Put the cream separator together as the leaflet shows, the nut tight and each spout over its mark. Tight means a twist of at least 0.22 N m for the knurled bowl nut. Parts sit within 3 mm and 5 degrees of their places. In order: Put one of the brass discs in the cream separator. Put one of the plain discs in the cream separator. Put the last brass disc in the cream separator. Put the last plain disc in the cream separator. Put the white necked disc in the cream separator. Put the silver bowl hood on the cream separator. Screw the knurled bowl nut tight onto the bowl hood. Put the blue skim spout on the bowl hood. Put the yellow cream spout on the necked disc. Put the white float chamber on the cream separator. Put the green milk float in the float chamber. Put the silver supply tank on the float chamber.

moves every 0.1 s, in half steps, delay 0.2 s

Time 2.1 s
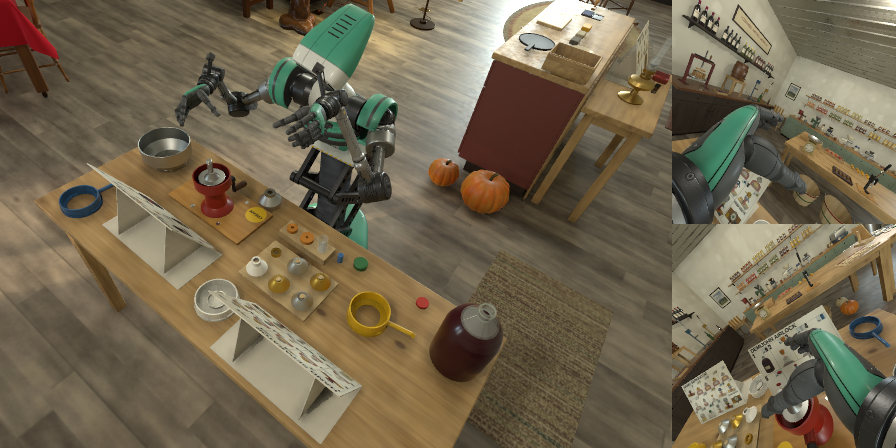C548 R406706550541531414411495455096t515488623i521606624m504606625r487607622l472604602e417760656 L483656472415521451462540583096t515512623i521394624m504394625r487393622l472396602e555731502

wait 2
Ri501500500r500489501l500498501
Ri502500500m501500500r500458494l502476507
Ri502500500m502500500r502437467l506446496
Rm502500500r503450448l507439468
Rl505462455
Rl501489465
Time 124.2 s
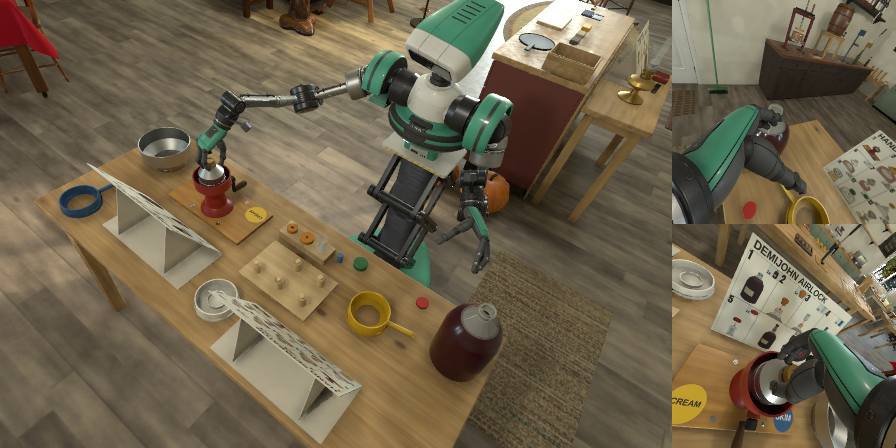C548 R421735524499600501425500434034t518523624i523571625m506572625r490541566l479539559e491712601 L602709419441559445432500573096t515512623i521394624m504394625r487393622l472396602e646751502

R451502549i500499500m498490498
R446502499t499499500i499491499m499492498
R462500453i499491499m500499500
R503498444i500498500
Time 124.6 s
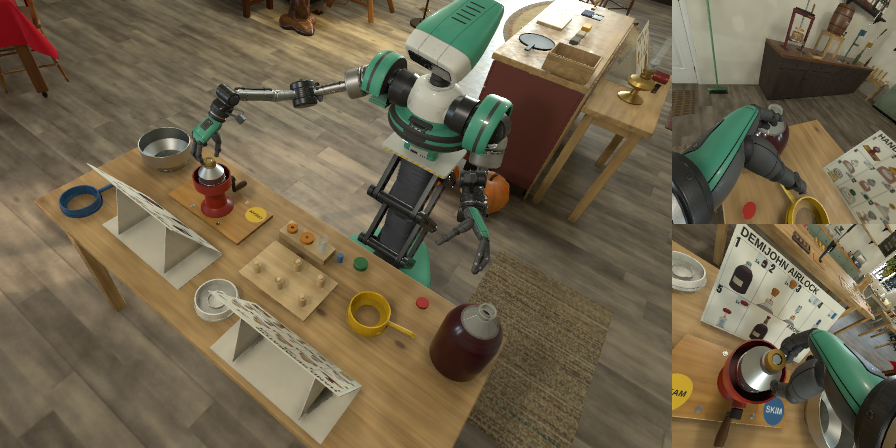C548 R413735534500600501425501434038t516522624i524578626m506573625r490541566l479539559e491710604 L602709420441559445432500573096t515512623i521394624m504394625r487393622l472396602e646751502

R532500455i500501500
R536500453m500501500
R541498461t510505500
R561498494t512512500
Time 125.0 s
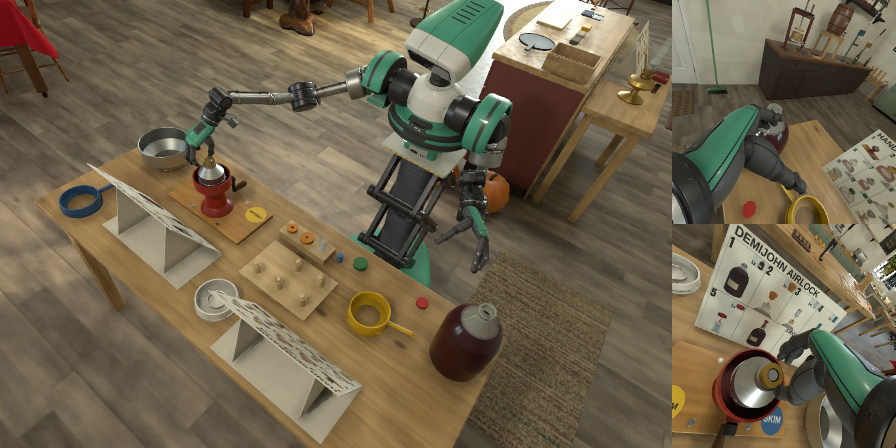C548 R410735527500600502425501434039t507517624i524571625m506571625r490541566l479539559e490708595 L601709420440559445432500574096t515512623i521394624m504394625r487393622l472396602e646751502

R553500531t509514499
R506500547t501503500
R465498554t498499500
R451500566m498494499
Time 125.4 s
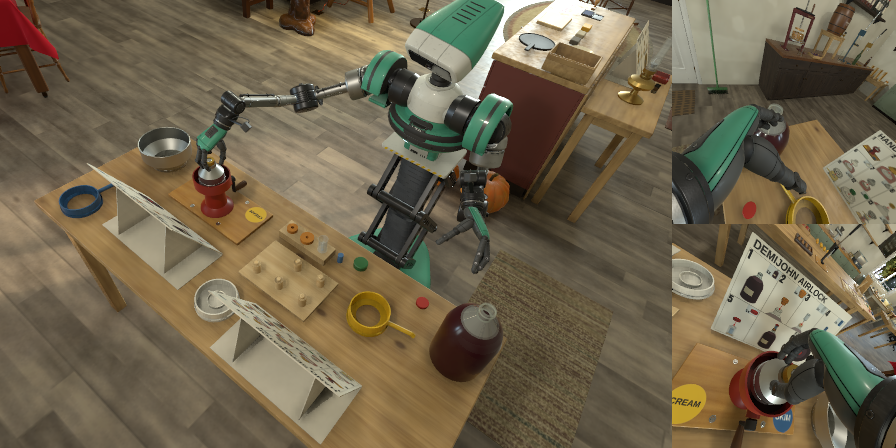C548 R420735524499600501425500434035t518523624i524572625m506573625r490541566l479539559e491712601 L602709419441559445432500573096t515512623i521394624m504394625r487393622l472396602e646751502

R451502549t498498500m498490498
R444504497i498491499m499492498
R462500453i498491499m500499500
R504498446i500498500
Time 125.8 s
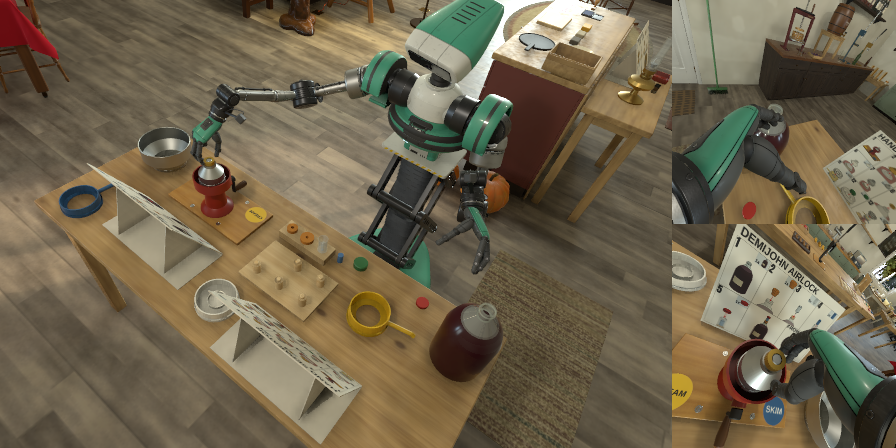C548 R413735534500600501425501434038t516522624i525578626m506573625r490541566l479539559e491710604 L602709420441559445432500573096t515512623i521394624m504394625r487393622l472396602e646751502

R531498457
R536500453i500501500
R543500460t510504501i500501500m500501500
R569498491t515507501
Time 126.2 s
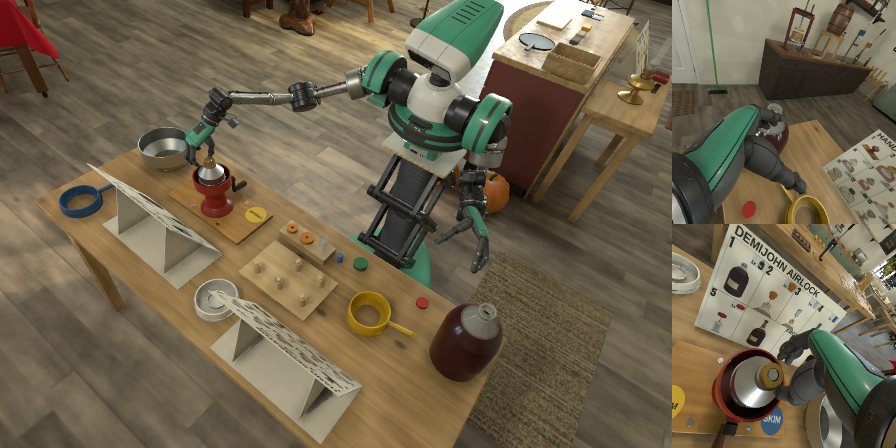C548 R410735527500600502425501434037t506519623i524571625m506571625r490541566l479539559e490708595 L601709420440559445432500574096t515512623i521394624m504394625r487393622l472396602e646751502

R566496517t522510502
R511498541t509506500e501502550
R463500552t501500500
R449502567t496498500m499494499
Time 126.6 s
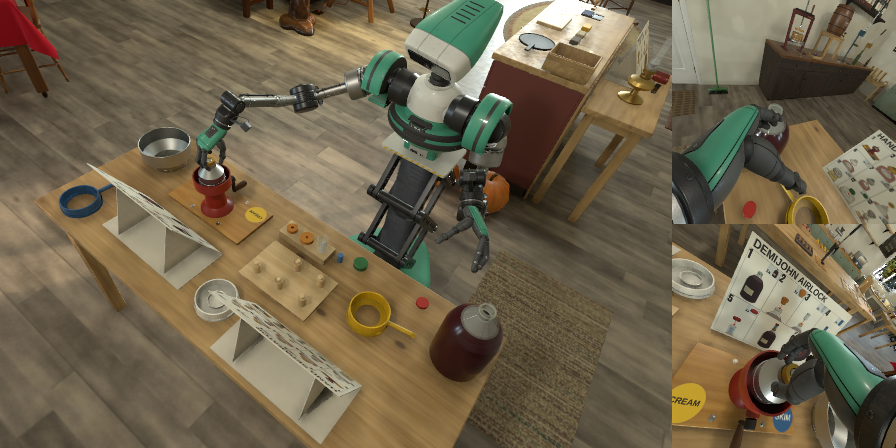C548 R420735524499600501425500434036t516522624i524572625m506574626r490541566l479539559e492713601 L602709420441559445432500573096t515512623i521394624m504394625r487393622l472396602e646751502

R464504550m498490498
R484504499m499490498
R505500458i497489499m500498500
R510500459i498491499m500501500
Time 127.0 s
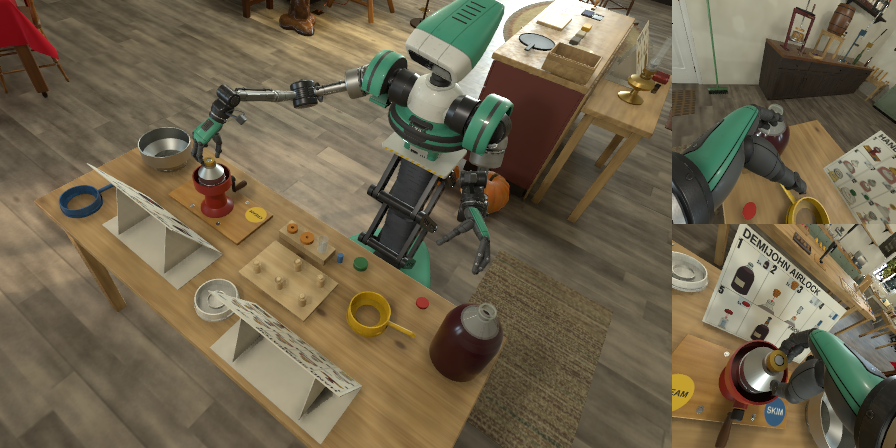C548 R413735533500600501425500434039t515522624i525580626m506571625r490541566l479539559e491710603 L602709420441559445432500573096t515512623i521394624m504394625r487393622l472396602e646751502

Ri499493500
Ri500496500m500502500
Ri501501500
Ri501502500
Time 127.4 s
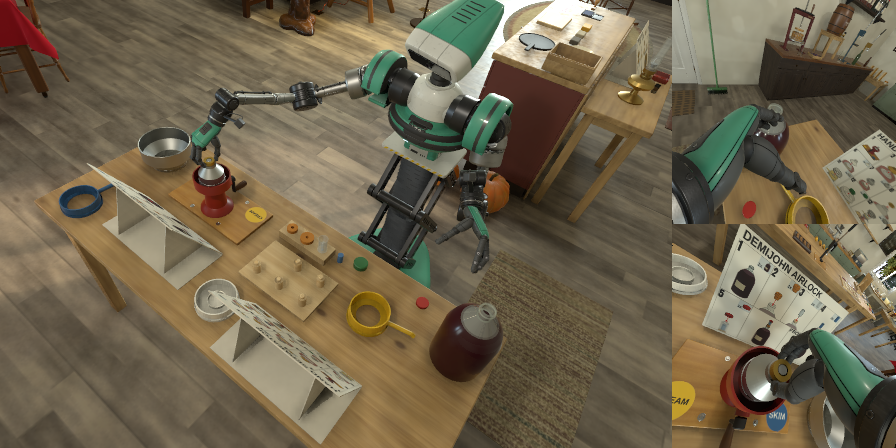C548 R414735527500600501425501434034t515521624i523569625m506571625r490541566l479539559e491710599 L602709420440559445432500573096t515512623i521394624m504394625r487393622l472396602e646751503

Ri501502500
R500498500t500501500i500502500
R500496500i500498500m500499500
R498496501i500494500m500493500
